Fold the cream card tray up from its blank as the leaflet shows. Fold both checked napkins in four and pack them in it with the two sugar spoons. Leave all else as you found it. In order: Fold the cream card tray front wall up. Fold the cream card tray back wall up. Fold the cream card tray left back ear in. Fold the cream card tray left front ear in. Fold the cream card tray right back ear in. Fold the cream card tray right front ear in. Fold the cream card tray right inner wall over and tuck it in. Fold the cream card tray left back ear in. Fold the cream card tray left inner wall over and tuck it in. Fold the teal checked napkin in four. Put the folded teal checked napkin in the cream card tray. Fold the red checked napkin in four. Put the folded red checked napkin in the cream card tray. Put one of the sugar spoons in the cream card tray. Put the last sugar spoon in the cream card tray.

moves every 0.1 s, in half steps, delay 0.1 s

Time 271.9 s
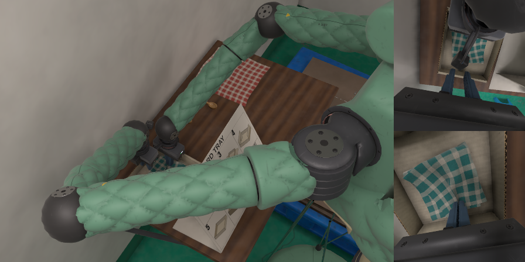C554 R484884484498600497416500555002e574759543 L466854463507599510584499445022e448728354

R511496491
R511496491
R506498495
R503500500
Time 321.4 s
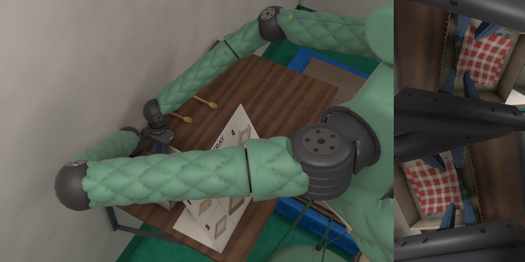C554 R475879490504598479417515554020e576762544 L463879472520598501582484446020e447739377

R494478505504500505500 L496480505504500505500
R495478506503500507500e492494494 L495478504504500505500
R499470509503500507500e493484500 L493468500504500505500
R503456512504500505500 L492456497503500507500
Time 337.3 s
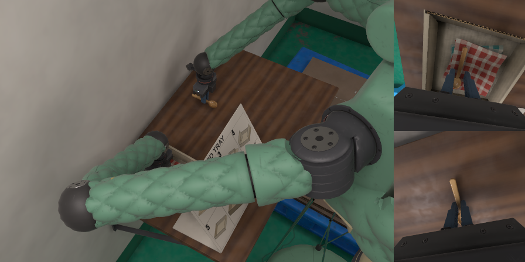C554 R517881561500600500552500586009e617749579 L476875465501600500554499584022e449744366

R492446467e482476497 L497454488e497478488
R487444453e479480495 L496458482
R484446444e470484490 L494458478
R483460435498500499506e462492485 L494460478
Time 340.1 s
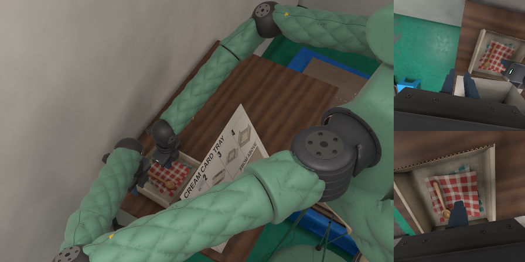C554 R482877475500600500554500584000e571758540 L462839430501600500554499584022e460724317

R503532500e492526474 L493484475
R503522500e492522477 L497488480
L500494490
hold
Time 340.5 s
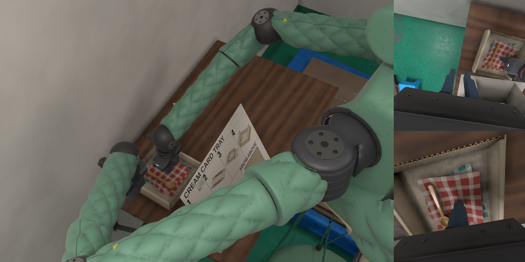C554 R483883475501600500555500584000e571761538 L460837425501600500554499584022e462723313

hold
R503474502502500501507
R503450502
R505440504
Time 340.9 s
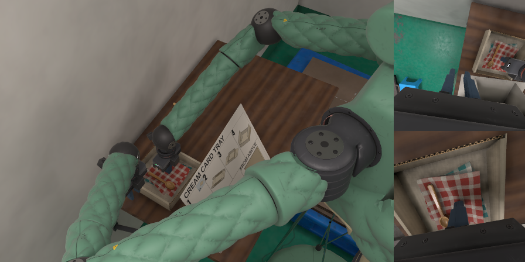C554 R483880475500600501555500584000e571758540 L460837425501600500554499584022e462723313

R506442505e497474510
R508446513e501474513
R508452526e507476517
R516462549498502499500e517482527
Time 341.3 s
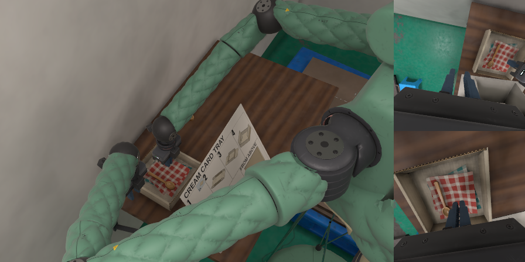C554 R483868477500600501555499584004e573751545 L460837425501600500554499584022e462723313

R522472568498506499500e527488534
R525484585500508500500e533490539
R526492590500508500500
R523498588500506500500
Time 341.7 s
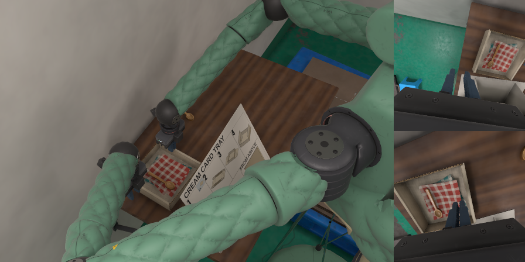C554 R487864492500600500558500581004e581746556 L460837425501600500554499584022e462723313

R519504586500506500500
R514510579500506500500e523510516
R511514580500508500500
R511514577502508501500
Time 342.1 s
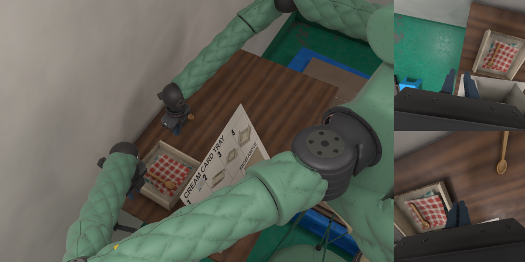C554 R490866511500600500562500579004e589746562 L460837425501600500554499584022e462723313

R514516577500508500500
R512514578500506500500e517516507
R511514580500506500500e514514505
R511512577502506501500
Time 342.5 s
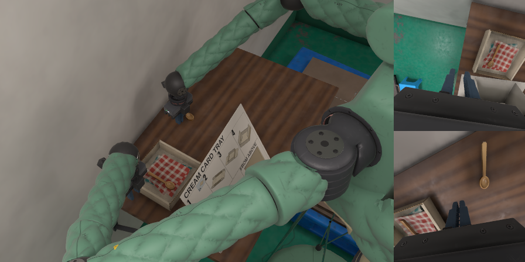C554 R492869527500600500566500575004e595748566 L460837425501600500554499584022e462723313

R513514578502508501500
R512514575500508500500 L503496500
R511514570500506500500
R508506547
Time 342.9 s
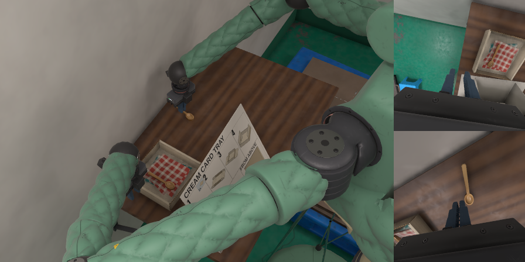C554 R494873543501600500570500572004e600751569 L460837425501600500554499584022e462723313

R504500518e491508491
hold
hold
hold
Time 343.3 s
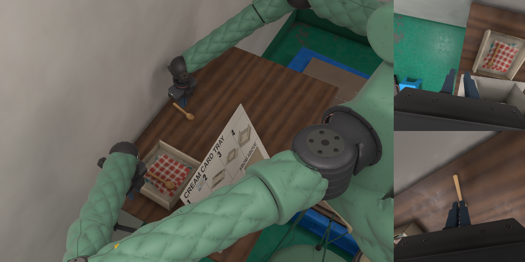C554 R495874548500600500570500571004e600750569 L460837425501600500554499584022e462723313

hold
R503502502500502500524
R502506504
R499508504
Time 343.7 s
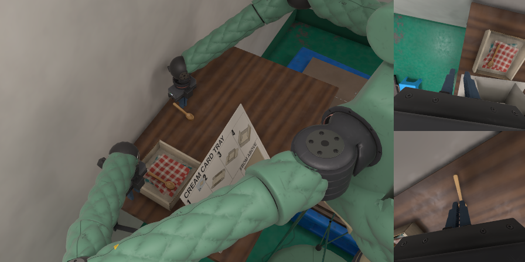C554 R495875548500600500571500571014e600751569 L460837425501600500554499584022e462723313

R499510504
R502518501
R503526500
R504530501
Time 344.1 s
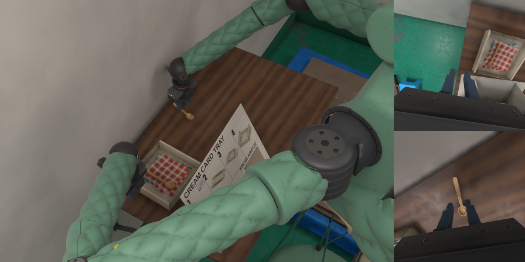C554 R494878549500600500571500570028e599755567 L460837425501600500554499584022e462723313

R504528501
R503522500
R503514500e478518479
R503510500e481516482
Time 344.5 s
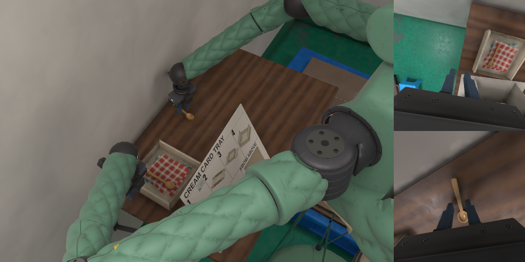C554 R494885549500600500571500570028e598758565 L460837425501600500554499584022e462723313

R503508500
R504506498
hold
hold
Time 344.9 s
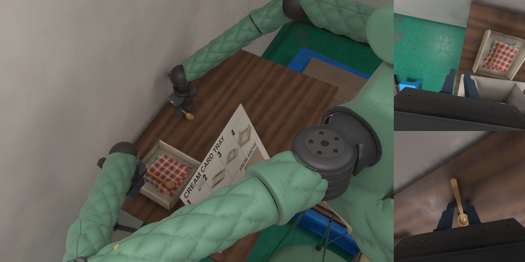C554 R494887548500600500571500570028e598759565 L460837425501600500554499584022e462723313

hold
R503496500500500500497
hold
hold
R503496500500500500497
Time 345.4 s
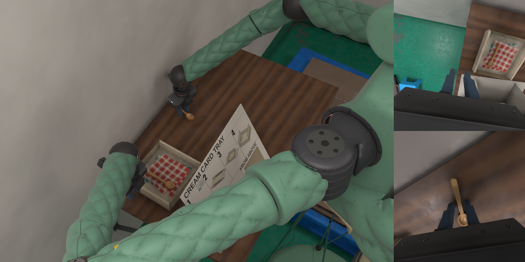C554 R494887548501600500571500570025e598759565 L460837425501600500554499584022e462723313

hold
R503498500502500501497
hold
R503496500500500500497
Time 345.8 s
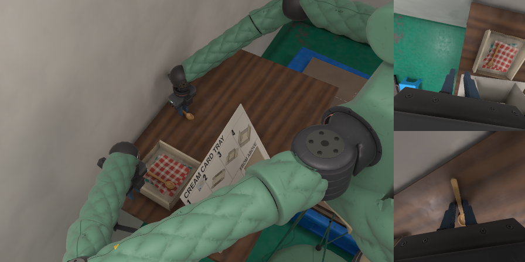C554 R494887548500600501571499571019e598759565 L460837425501600500554499584022e462723313

hold
R503496500500500500497
hold
R503498500500500500497
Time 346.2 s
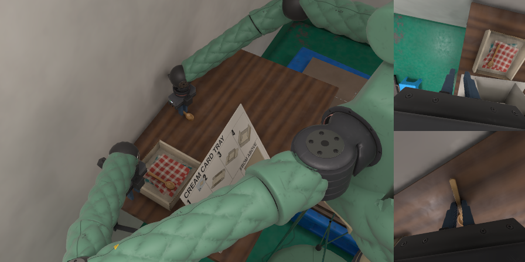C554 R494887548501600500571499570013e598759565 L460837425501600500554499584022e462723313

hold
R503496500500500500497
hold
hold
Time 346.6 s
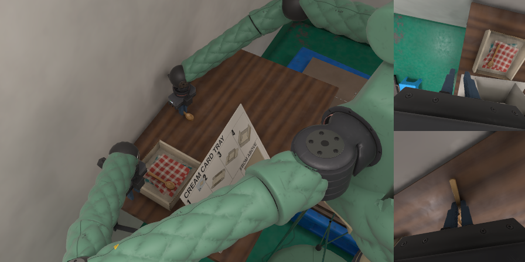C554 R494887548501600500571499570009e598759565 L460837425501600500554499584022e462723313

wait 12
R504488501
R506480499
R503476500
R504478498
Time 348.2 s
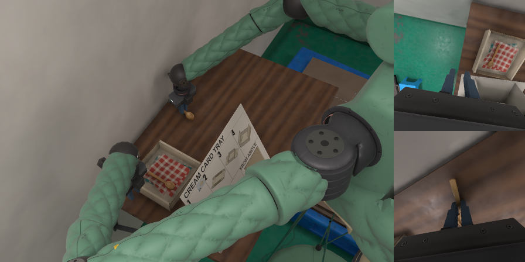C554 R494884549501600500571499570009e599757566 L460837425501600500554499584022e462723313

R505476494
R507472487
R506466477500498500500e490486497
R505462469499496502500e487482498
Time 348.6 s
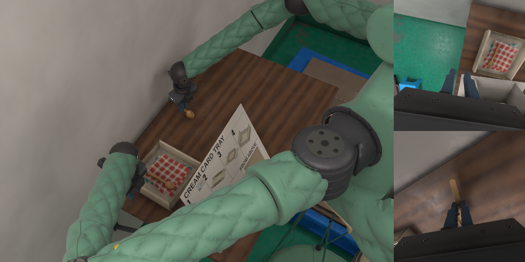C554 R495879546501600500571499571009e599754568 L460837425501600500554499584022e462723313

R505458462500494500500
R508458454500494500500
R505460452500496500500
R503466448500496500500
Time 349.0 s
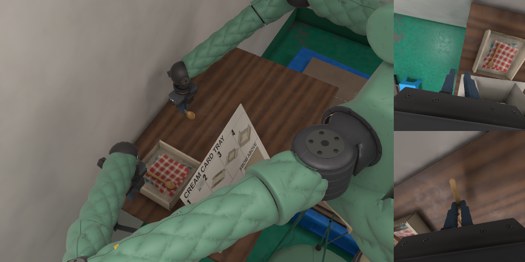C554 R496870537500600500568500573009e599748569 L460837425501600500554499584022e462723313

R499474440500496500500
R495482435500496500500e468502477
R492488430498494499500e458506469
R488492427e457510467
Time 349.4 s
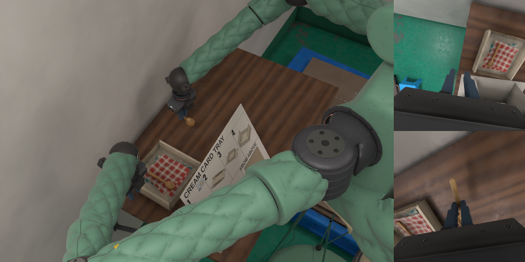C554 R494867523500600500565499576009e594746567 L460837425501600500554499584022e462723313

R490496429500496500500e460514466
R490496426500496500500e461516465
R491496427500494500500e458514462
R491494427499494502500
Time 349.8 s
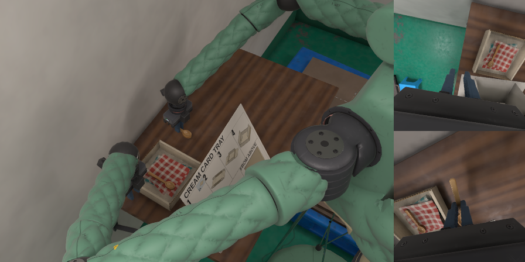C554 R491867508501600500563499578009e587747561 L460837425501600500554499584022e462723313

R488494427
R490496429500496500500
R489498430500494500500
R488500435e460514456
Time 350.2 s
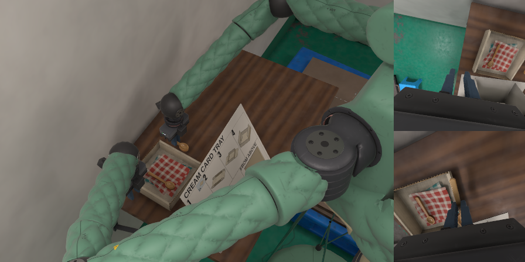C554 R488866493500600500560500580009e581749555 L460837425501600500554499584022e462723313

R489504440500496500500
R489508450500494500500
R490512456
R490514463502496501500
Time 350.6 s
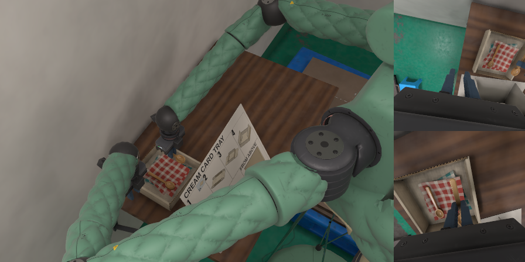C554 R486869482501600500557500582009e575751548 L460837425501600500554499584022e462723313

R489516465502496501500
R490516470499496502500
R495518479499496502500
R498520489e484522471
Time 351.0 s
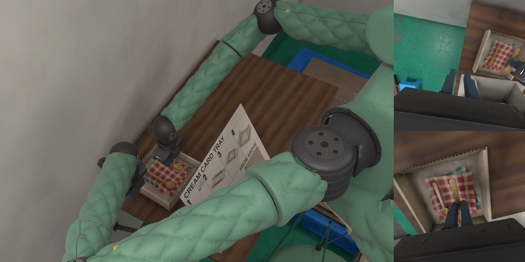C554 R483873475500600500555500584009e572755542 L460837425501600500554499584022e462723313

R501522496
R502522497
R504522498
R503522500
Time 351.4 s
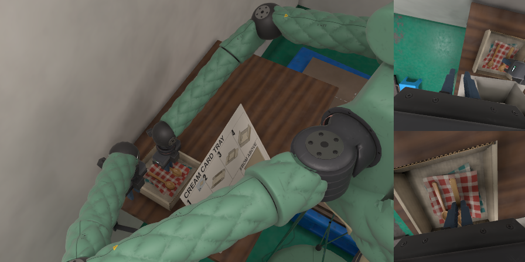C554 R483878475500600500554500584009e571758540 L460837425501600500554499584022e462723313

R503522500
R503522500
R503514500
hold
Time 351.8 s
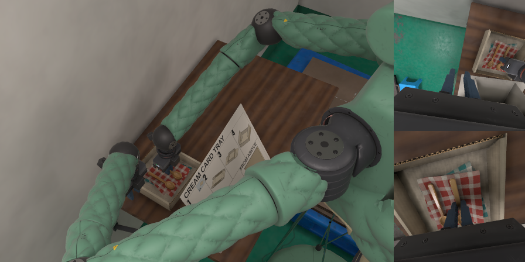C554 R483883475500600500554500584009e571762538 L460837425501600500554499584022e462723313

hold
hold
R503496500500500500513
hold
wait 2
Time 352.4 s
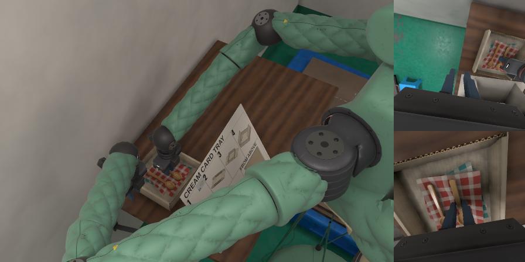C554 R483883475500600500554500584022e571762538 L460837425501600500554499584022e462723313

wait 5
R503492500
R503486500
R503478502e490492493
R504470501
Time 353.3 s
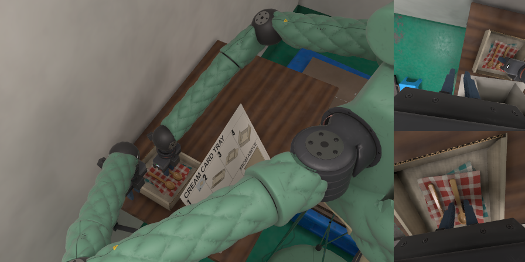C554 R483882475500600500554500584022e571760539 L460837425501600500554499584022e462723313

R504460501
R506452499
R510444500
R513436499e496466512
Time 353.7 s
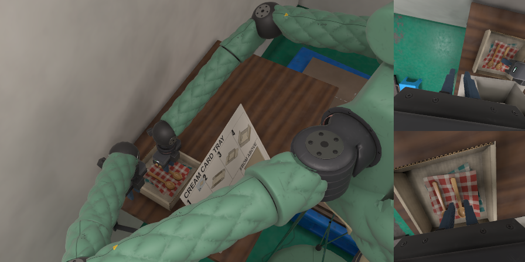C554 R483873475500600500554500584022e572754543 L460837425501600500554499584022e462723313

R514430501e496462512
R516428499e498460513
R516428499
R516428499
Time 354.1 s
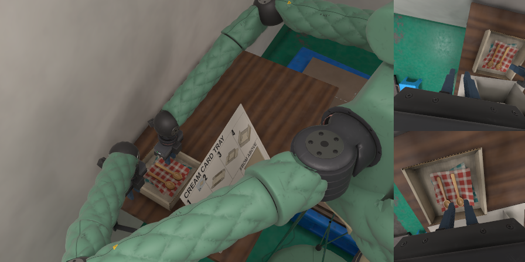C554 R486859475500600500554500584022e572744548 L460837425501600500554499584022e462723313

R516426499
R514436501
R510466500
hold
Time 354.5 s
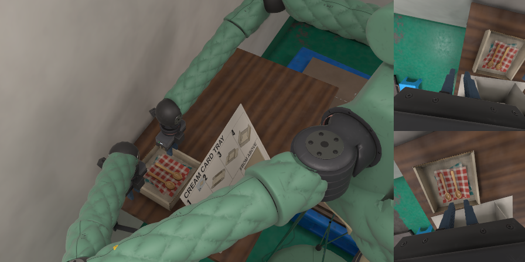C554 R488846475500600500554500584022e574737552 L460837425501600500554499584022e462723313

hold
R516478522500500500540e507486510 L503484492500500500540
R532458545500500500540e525472530 L504470488500500500540
R539448558500500500540e537468541 L507464487499500502540
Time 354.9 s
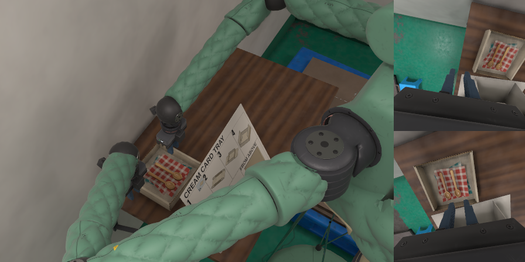C554 R490843478500600500554500584024e578733556 L459835424501600500554499584023e463722311

R542450558500500500540e539470541 L509464487499500502540
R541450557500500500540 L506466485500500500540
R536450556500500500536 L503466485500500500536
R536452556 L503468485
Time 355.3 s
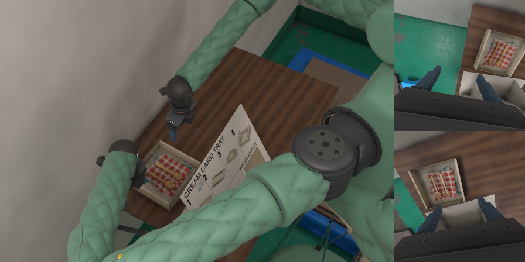C554 R498833490500600500554500584106e588725566 L460828422501600500554499584106e466721306

R537452554e541470532 L502468487
R537452554e542470530 L502468487
R539452555e545472530 L503466485
R539450558e545470530 L506464485
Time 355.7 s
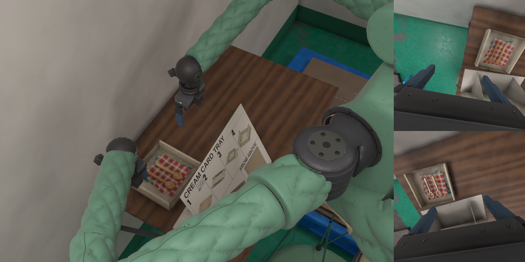C554 R505823502500600500554500584110e600717574 L460822419501600500554500584110e470719301

R537452554 L507468487
R524468532 L504478491
hold
hold
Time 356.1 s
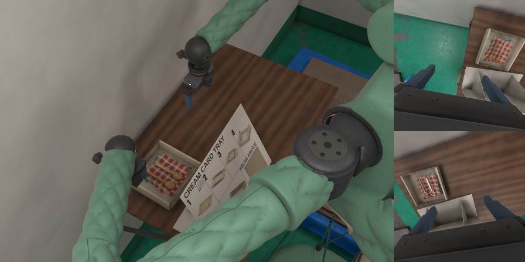C554 R511815511500600500554500584110e607713579 L461816416501600500554500584110e472719297

hold
R503498500
hold
R507496500 L507494500
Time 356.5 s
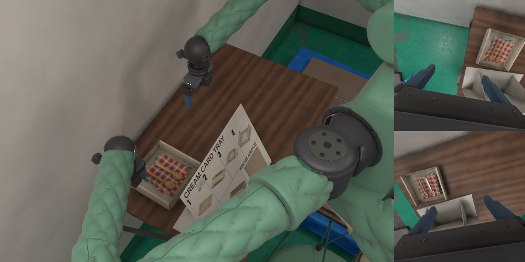C554 R511816511500600500554500584110e607713579 L460817416501600500554500584110e472719297

R507496500
hold
hold
hold
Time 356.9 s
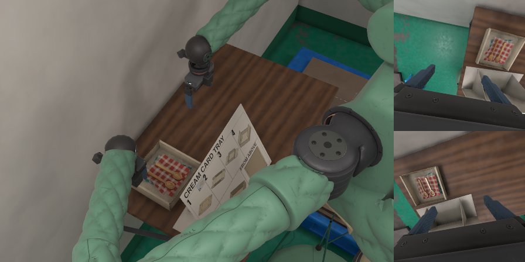C554 R511815511500600500554500584110e607713579 L461817416501600500554500584110e472719297

hold
hold
hold
hold
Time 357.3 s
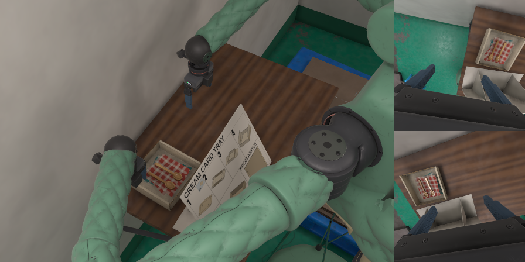C554 R511816511500600500554500584110e607713579 L461817416501600500554500584110e472719297

hold
hold
hold
hold
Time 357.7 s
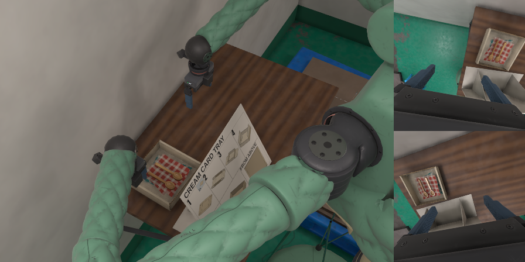C554 R511815511500600500554500584110e607713579 L461817416501600500554500584110e472719297

hold
hold
hold
hold
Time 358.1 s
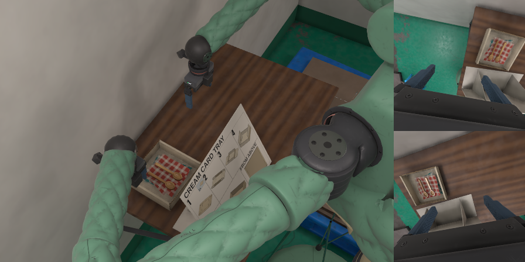C554 R511816511500600500554500584110e607713579 L461817416501600500554500584110e472719297

done
